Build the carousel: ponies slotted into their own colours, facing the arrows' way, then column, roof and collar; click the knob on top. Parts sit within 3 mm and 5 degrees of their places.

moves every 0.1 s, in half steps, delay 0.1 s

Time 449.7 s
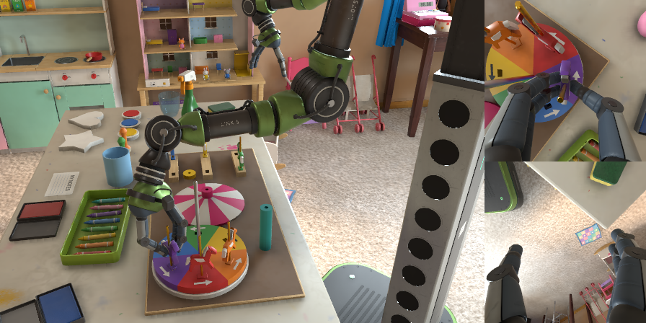C530 R523633656499600501424498565126t500425646i512574647m488574647e572548612 L459654425528594479421509439006t500512644i512488646m488490646e540587471

hold
Lt500487495i500511496m500514494
L502498499t500496499i500504499m500505499
Lt500501500i500499500m500499500
L502496499t500502500i500498500m500498500
L503486501t500503500i500497500m500497500
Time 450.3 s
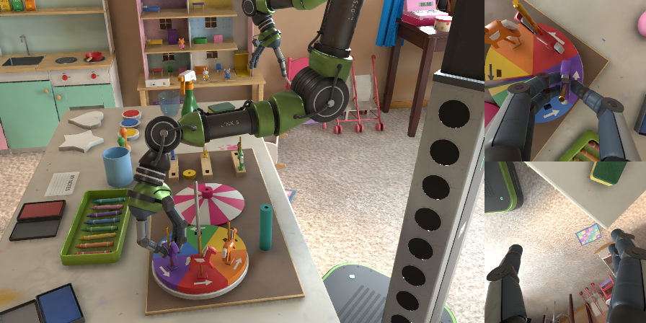C530 R523633656499600501424498565126t500425646i512574647m488574647e572548612 L459654425528594479421509439009t500514645i512487646m488489647e540587471

L502474504t500504500i500496500m500496500
L497458517500504500500t500509500i500491500m500489499
L490450534502508499500m500490500
L485448564501512497500t500505501
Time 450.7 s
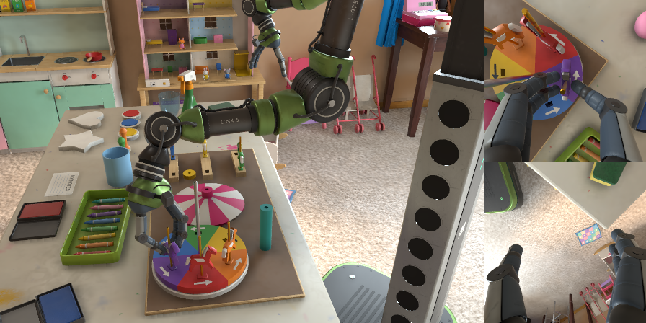C530 R523633656499600501424498565126t500425646i512574647m488574647e572548612 L459650426528594478421509440022t500521645i512481646m488482646e541587472

L484454589501516497500t500502501i500497501
L487466612500520500500
L494478626500522500500
L502488633500520500500
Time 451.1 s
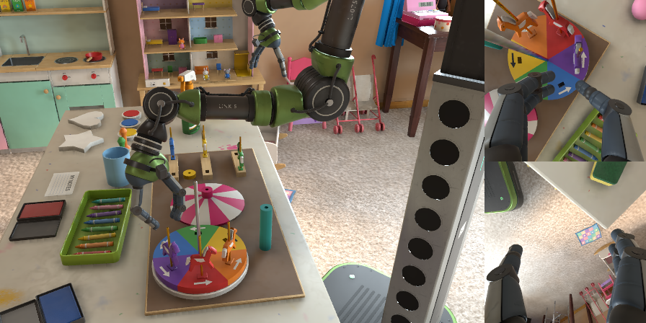C530 R523633656499600501424498565126t500425646i512574647m488574647e572548612 L456643442526593476415510448030t500524646i512477647m488477647e543588475

L510494636500518500500
L517500635501516502500
L521504635503516501500
L525506633502514499500
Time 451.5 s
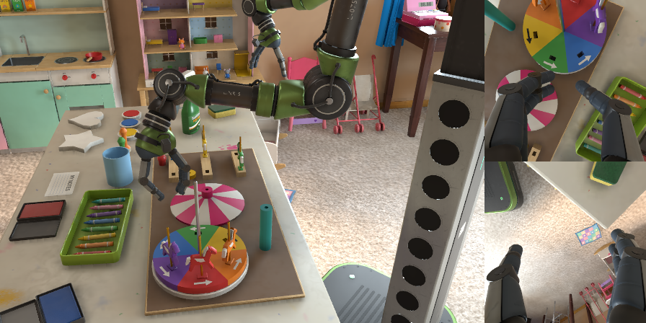C530 R523633656499600501424498565126t500425646i512574647m488574647e572549612 L457642466523593472410509458030t500524646i512477647m488477647e547588478

L528508631502512499500
L531510632502512499500
L533512631502512499500
L531512632502512499500
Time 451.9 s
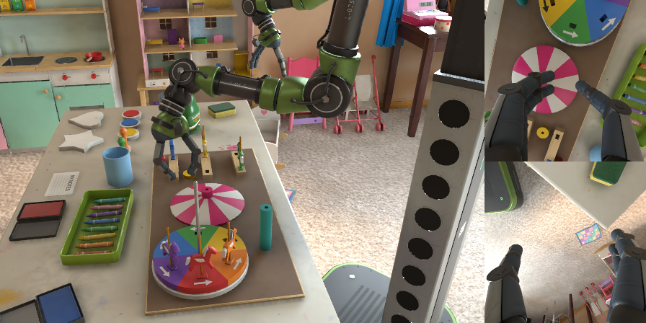C530 R523633656499600501424498565126t500425646i512574647m488574647e572549612 L461643489520593471407510465030t500524646i512477647m488477647e547588480

L531512632502510499500
L529512633502510499500
L528512631502510499500
L525514633502512499500
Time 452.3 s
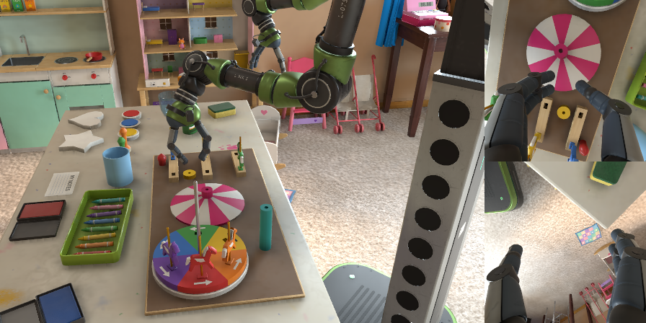C530 R523633656499600501424498565126t500425646i512574647m488574647e572549612 L466646512519593469405510472030t500524646i512477647m488477647e543587486

L520514633502512499500
L515516631502512499500
L510516625502512499500
L505518612502512499500
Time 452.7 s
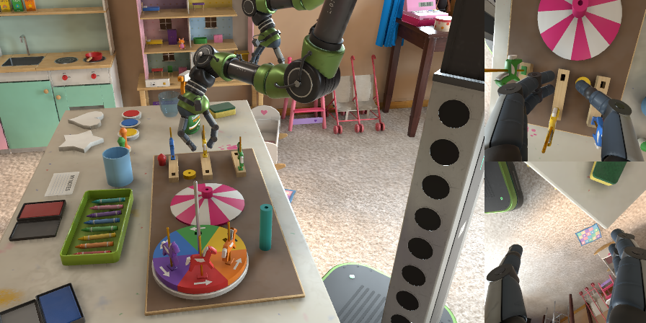C530 R523633656499600501424498565126t500425646i512574647m488574647e572549612 L469649536517593468403510479030t500524646i512477647m488477647e537584498

L500518594503510501500
L499524568503508501500
L499528543503506501500
L499530521
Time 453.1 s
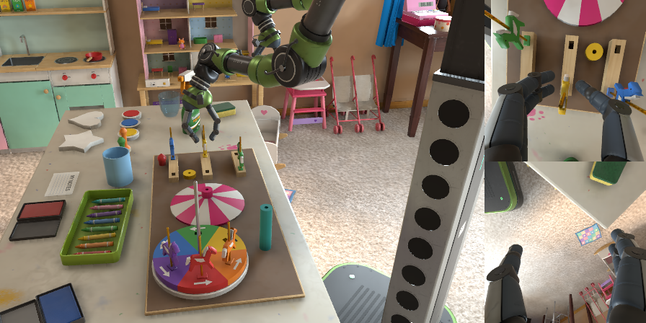C530 R523633656499600501424498565126t500425646i512574647m488574647e572549612 L469653551515593467402510485030t500524646i512477647m488477647e532580507

L499528507
L502520499
hold
hold
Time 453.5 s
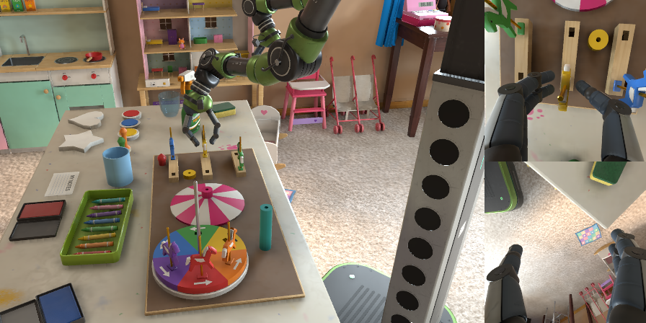C530 R523633656499600501424498565126t500425646i512574647m488574647e572549612 L469657553515594468402510486030t500524646i512477647m488477647e531579509

L502498499
hold
Lt500495500i500505500m500505500
Li500506500
Lt500494500i500506500m500506500
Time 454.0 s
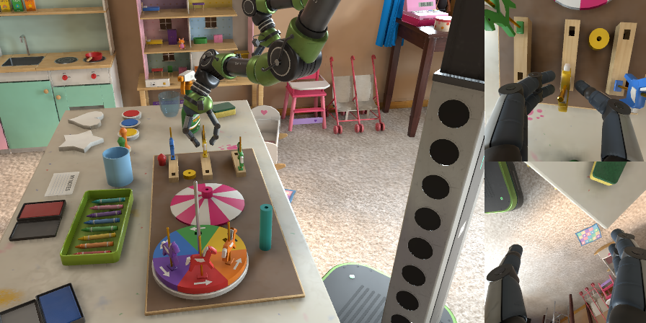C530 R523633656499600501424498565126t500425646i512574647m488574647e572549612 L469657553515594468402510486024t500521646i512480647m488480647e531579509

Lt500494500i500506500m500506500
Lt500494500i500506500m500506500
Lt500494500i500506500m500506500
Lt500494500i500506500m500506500
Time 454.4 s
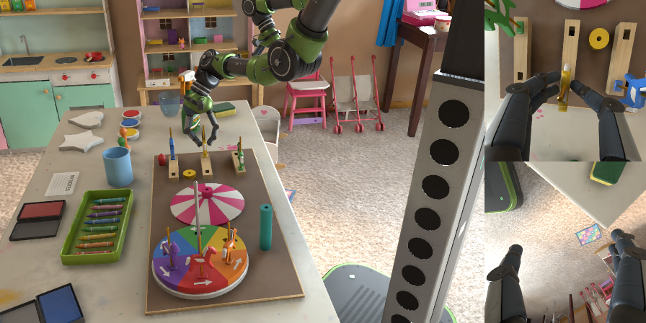C530 R523633656499600501424498565126t500425646i512574647m488574647e572549612 L469657553515594468402510486011t500514646i512486647m488486647e531579509

Lt500499500i500506500m500506500
Lt500495498i500504498m500504498
Lt500487493i500509495m500509495
L501500497t500479489i500514493m500514493
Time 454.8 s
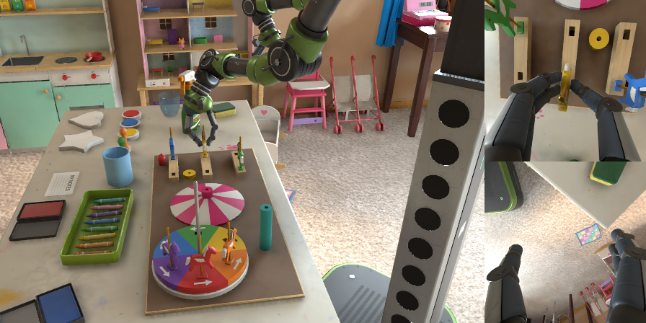C530 R523633656499600501424498565126t500425646i512574647m488574647e572549612 L469657553515594468402510486008t500513646i512488647m488489647e531579509

Lt500478489i500516493m500515493
L501498497t500480490i500517493m500516493
L501490497
L501482497
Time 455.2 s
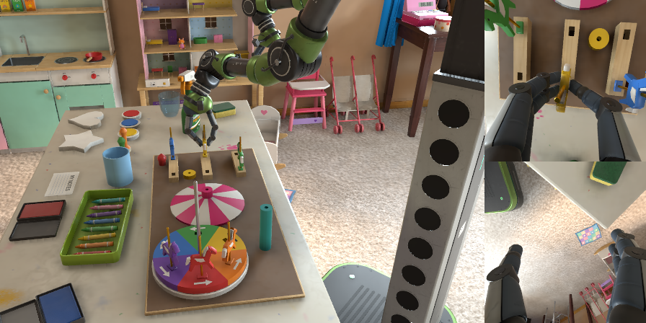C530 R523633656499600501424498565126t500425646i512574647m488574647e572549612 L469657553515594468402510486006t500512645i512488647m488488646e531579509

L501476497
L501472497
L502468495
L504464487500498500500
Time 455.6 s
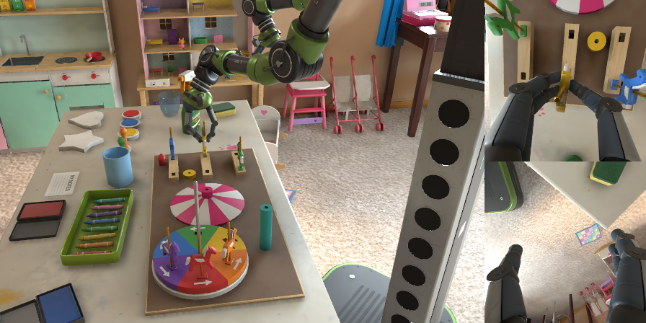C530 R523633656499600501424498565126t500425646i512574647m488574647e572549612 L469653553514594468402510486006t500512645i512488647m488488646e532580508

L510464466500494500500
L515468441499490498500
L522474410499488498500
L528480387499484498500
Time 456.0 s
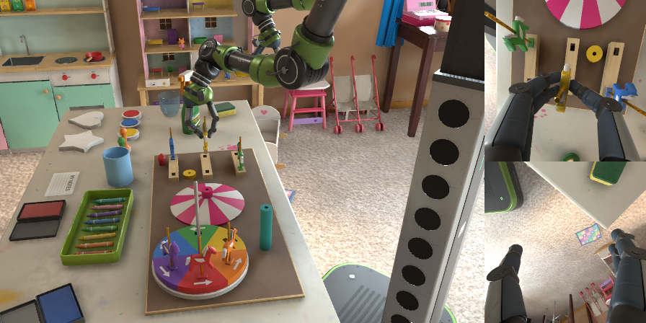C530 R523633656499600501424498565126t500425646i512574647m488574647e572549612 L471647545516594469402511481006t500512645i512488647m488488646e536583500

L533486374499484498500
L533490367499482498500
L534492364499482498500
L534494364499482498500
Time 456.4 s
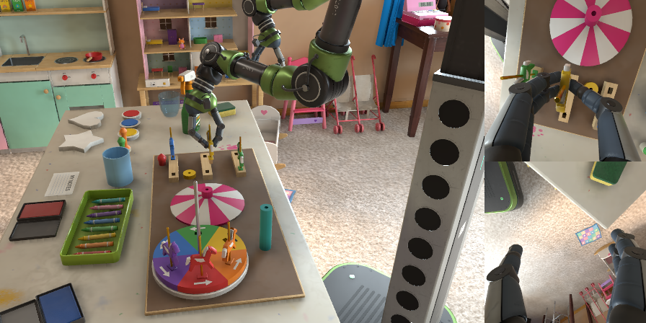C530 R523633656499600501424498565126t500425646i512574647m488574647e572549612 L476645522520594471405512471006t500512645i512488647m488488646e546588486

L532494365499484498500
L530496364499484498500
L527496363499484498500
L524496362498484501500
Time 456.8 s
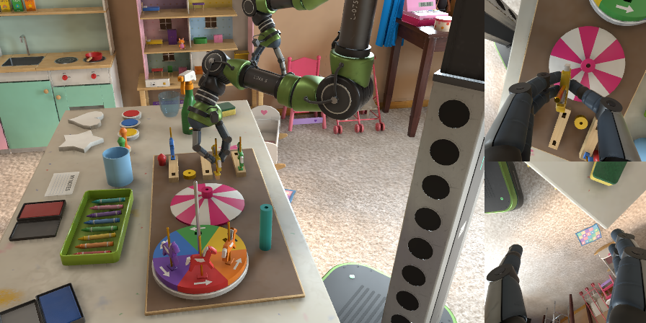C530 R523633656499600501424498565126t500425646i512574647m488574647e572549612 L482645499524593474409513462006t500512645i512488647m488488646e558589475

L523496363498484501500
L522496361498482501500
L517496361498480501500
L515498362498480501500
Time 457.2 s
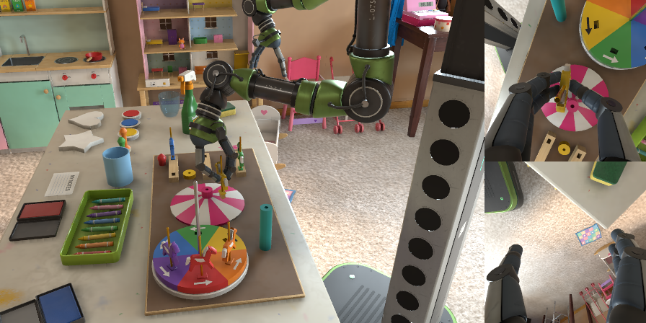C530 R523633656499600501424498565126t500425646i512574647m488574647e572548612 L486644475527593477413513452006t500512645i512488647m488488646e569588473

L512502368498480501500
L510506378498482501500
L507508398498484501500
L506512419498488501500
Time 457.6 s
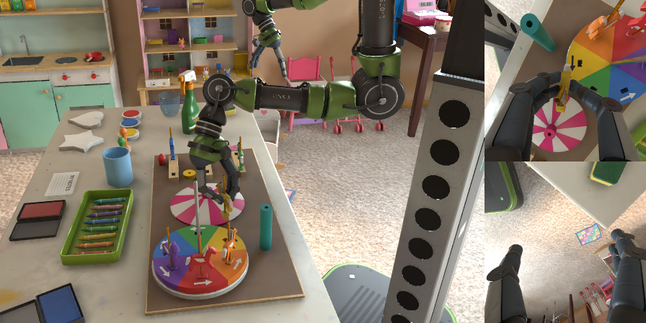C530 R523633656499600501424498565126t500425646i512574647m488574647e572548612 L488645454529593480419513442006t500512645i512488647m488488646e572588476

L504516446498492501500
L503520470
L500514487498498501500
hold
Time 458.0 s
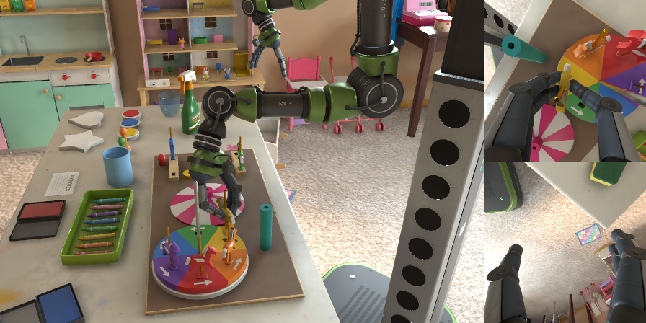C530 R523633656499600501424498565126t500425646i512574647m488574647e572548612 L488648447530593481422512439006t500512645i512488647m488488646e571588478

hold
Lt500481491i500517492
hold
L502500499
L502504499500496500500
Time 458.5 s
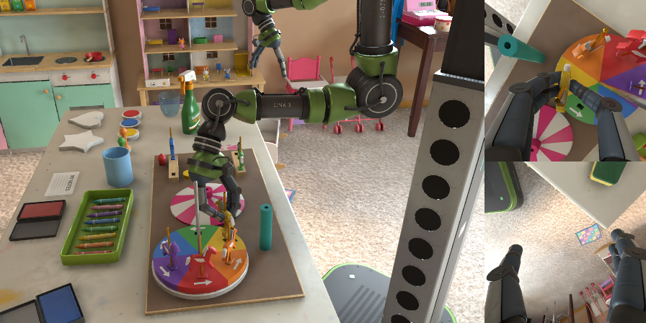C530 R523633656499600501424498565126t500425646i512574647m488574647e572548612 L488648447530593480422512439006t500512645i512488646m488488646e571588478

L502508499500492500500
L502510499
L502512499
L502512499
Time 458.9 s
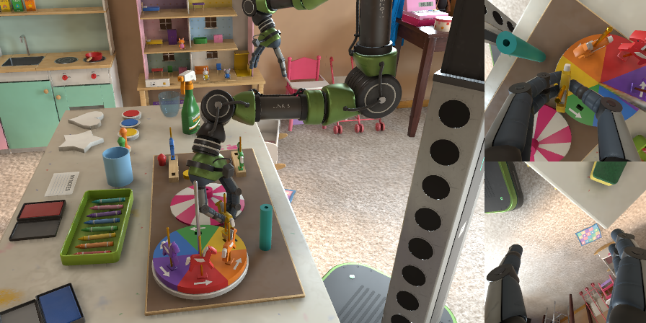C530 R523633656499600501424498565126t500425646i512574647m488574647e572548612 L488650447531593481424512436006t500512645i512488646m488488646e570588477

L501510497
L501512497
L502514499
L502514499
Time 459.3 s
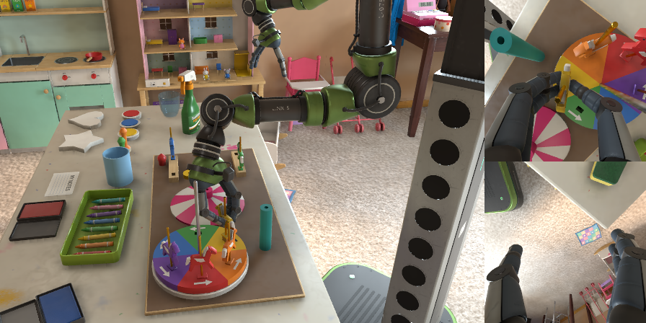C530 R523633656499600501424498565126t500425646i512574647m488574647e572548612 L488652446531593481424512436006t500512645i512488646m488488646e570588477

L502512499
L502510499
L502508499
hold
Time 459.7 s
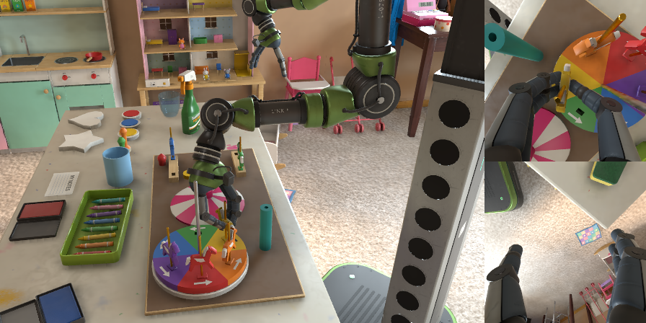C530 R523633656499600501424498565126t500425646i512574647m488574647e572548612 L488654446531593481424512436006t500512645i512488646m488488646e570588477

hold
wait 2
Lt500486494i500513494m500513494
L502498499t500495498i500505498m500505498
Lt500501500i500499500m500499500
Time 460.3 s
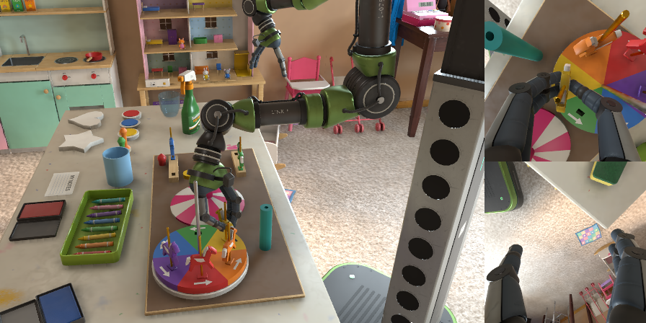C530 R523633656499600501424498565126t500425646i512574647m488574647e572548612 L488654446531593481424512436007t500512645i512488646m488488646e570588477

L502494499t500502500i500498500m500498500
L502484499t500503500i500497500m500497500
L501470502499500503500t500504500i500496500m500496500
L499446507496500506500t500510500i500490500m500490500
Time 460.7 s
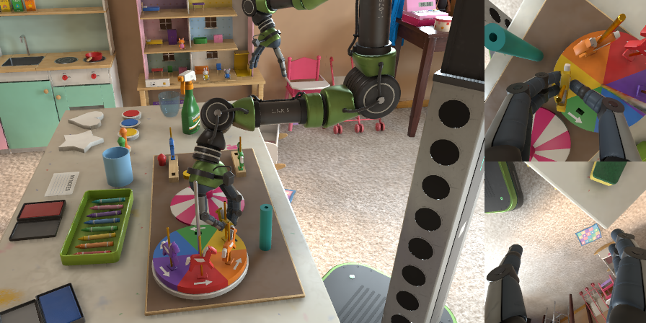C530 R523633656499600501424498565126t500425646i512574647m488574647e572548612 L488652447530593481424512436013t500516645i512485647m488485647e570588477

L498424514494502510500
L494404532496508513500i500494500
L490394552499512516500
L485392573504518516500m500499500
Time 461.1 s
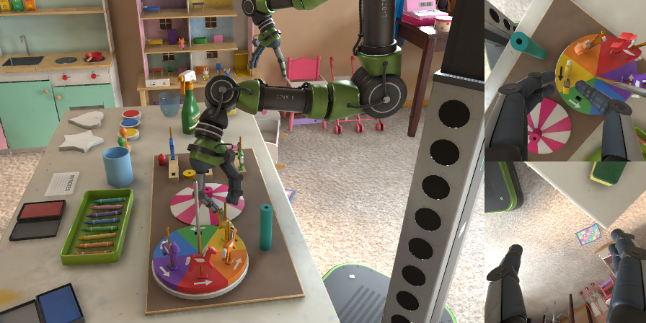C530 R523633656499600501424498565126t500425646i512574647m488574647e572548612 L486637452522595478421504439030t500524645i512477647m488477647e574587476

L486400588510520515500
L487412603515524512500
L494424613519526511500
L501438621522526509500
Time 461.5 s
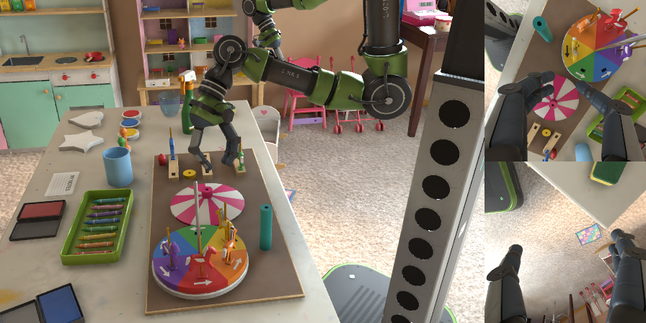C530 R523633656499600501424498565126t500425646i512574647m488574647e572548612 L484621469511598482413501450031t500525645i512477647m488476647e576587473

L510452625527526509500
L520466629532524506500
L530480630534524505500
L539496630535522503500
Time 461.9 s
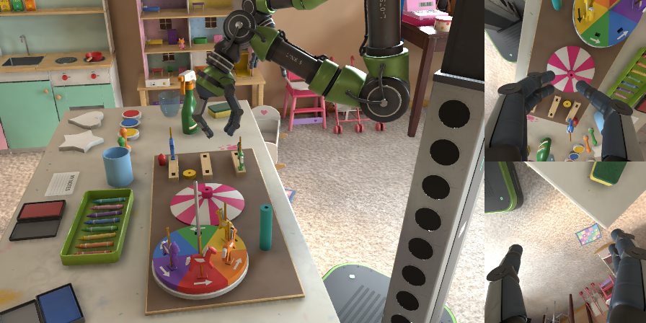C530 R523633656499600501424498565126t500425646i512574647m488574647e572548612 L486614491504600497407503464031t500525645i512477647m488476647e575587469

L546512627535520503500
L547530624537516502500
L544548619537514502500
L538570606535514503500
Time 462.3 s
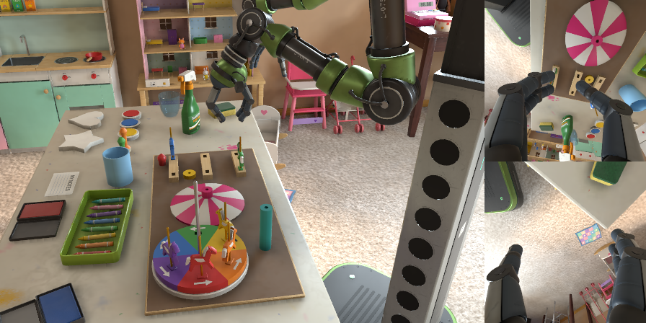C530 R524633656499600501424498565126t500425646i512574647m488574647e572548612 L493618513503599516403507476031t500525645i512477647m488476647e578586463

L530588595532512502500
L521608577527510500500
L511618562522508500500
L506620542
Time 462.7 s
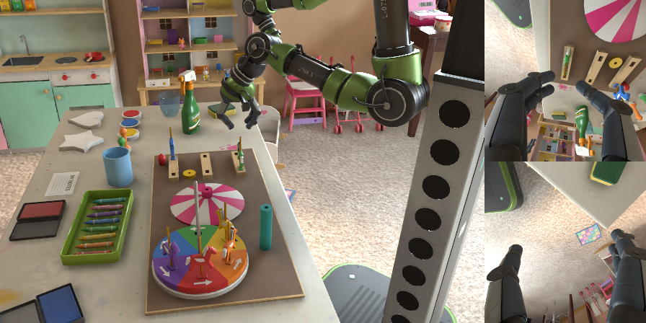C530 R524633656499600501424498565126t500425646i512574647m488574647e572548612 L497635529504595531402510484031t500525645i512477647m488476647e578585459

L502614526509502500500
L502596513
L502576504
L502554499503500501500
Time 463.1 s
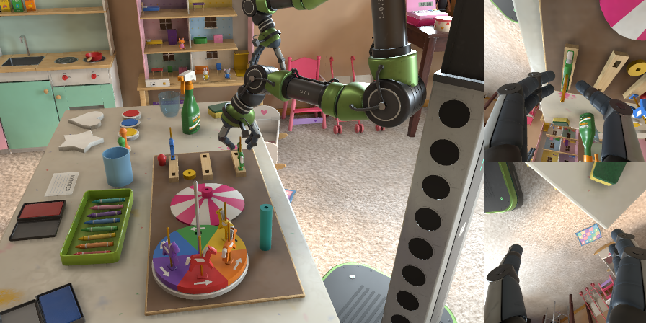C530 R523633656499600501424498565126t500425646i512574647m488574647e572548612 L497652532505594535402511485031t500525645i512477647m488476647e576585459

L501538497
L501522497
hold
hold
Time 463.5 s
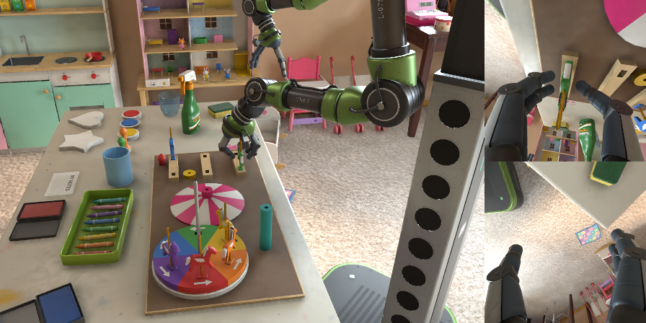C530 R524633656499600501424498565126t500425646i512574647m488574647e572548612 L497657532505593535402510485031t500525645i512477647m488476647e576586460

hold
Lt500497500i500505500m500504500
Lt500496500m500505500
Lt500496500i500505500m500505500
Lt500496500i500506500m500505500
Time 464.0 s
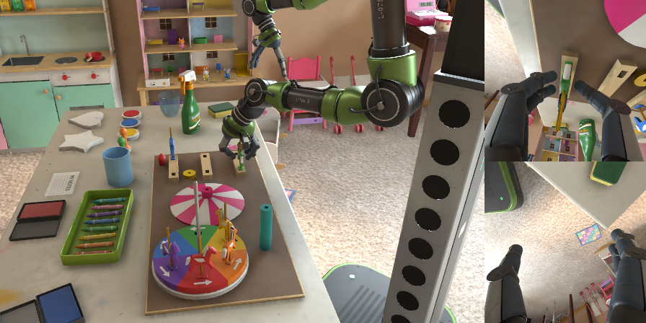C530 R523633656499600501424498565126t500425646i512574647m488574647e572548612 L497657532505593535402510485023t500521645i512481647m488480647e576586460

Lt500496500i500505500m500505500
Lt500496500i500506500m500505500
Lt500496500i500506500m500505500
Lt500496501i500506500m500505500
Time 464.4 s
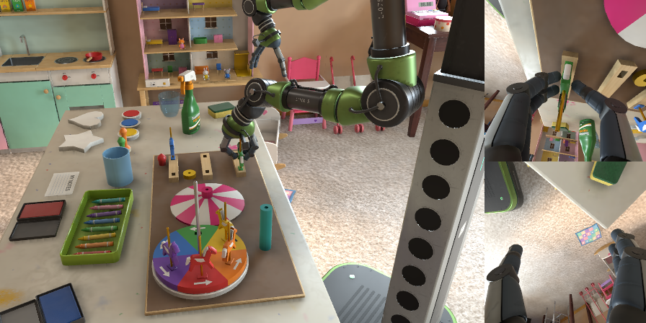C530 R523633656499600501424498565126t500425646i512574647m488574647e572548612 L497657532505593535402510485013t500517645i512487647m488486647e576586460

Lt500496501i500506500m500505500
Lt500501500i500501500m500505500
Lt500495498i500504498m500503499
Lt500487494i500510495m500509496
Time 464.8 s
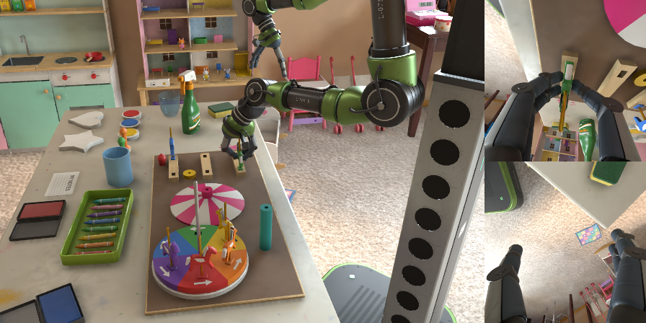C530 R524633656499600501424498565126t500425646i512574647m488574647e572548612 L497657532505593535402510485009t500516646i512490647m488489647e576586460

Lt500479490i500515493m500513493
Lt500479489i500516492m500515492
L502496499i500517492m500515493
L502490499t500480491
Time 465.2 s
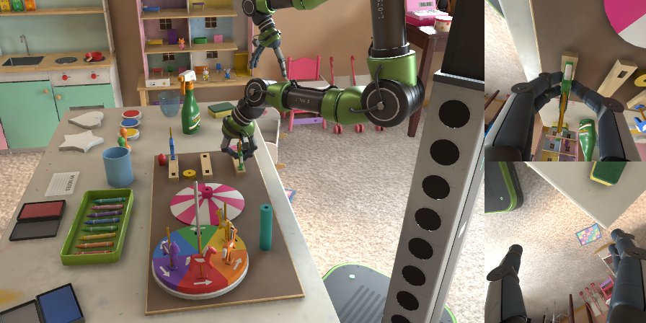C530 R523633656499600501424498565126t500425646i512574647m488574647e572548612 L497657532505593535402510485006t500513644i512491647m488490646e576586460

L500482500t500481491
L500476500
L499472498
L497464495500498500500
